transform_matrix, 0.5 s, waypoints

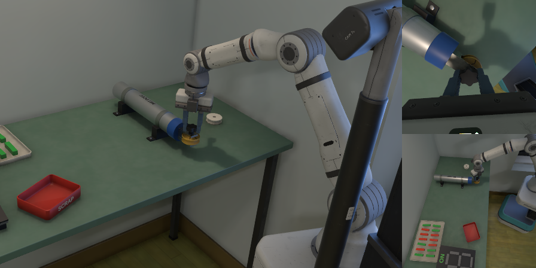R 581 264 97, -1 -1 -100, -46 -89 1, 32. Camera -828 774 900, 82 -32 -48, -31 -95 10
matrix: 0.889 -0.458 -0.005 0.581 -0.458 -0.889 -0.005 0.264 -0.002 0.007 -1.000 0.097; gripper: 0.032

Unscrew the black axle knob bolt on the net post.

matrix: 0.813 0.582 -0.004 0.581 0.582 -0.813 0.000 0.264 -0.003 -0.002 -1.000 0.098; gripper: 0.000
